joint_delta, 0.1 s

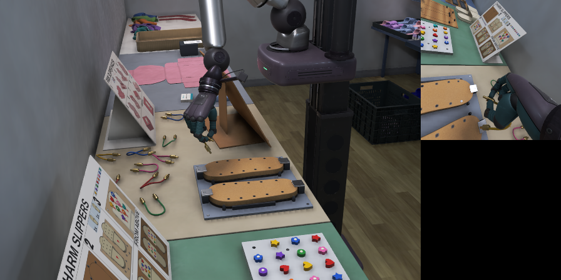R joints -5 50 35 122 19 -20 -44, 380 305 158, -7 7 -100, 67 74 0, 1, tips 17 34 107, 19 54 108, 7 45 63, -10 43 55, -22 42 51. Torso joints 825. Base. Camera 495 1451 689, -10 -90 -42, -99 13 -4

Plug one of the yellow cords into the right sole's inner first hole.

R311447391542734379494499t501516491i503484488m500500499r500499500l501499501 B500500500
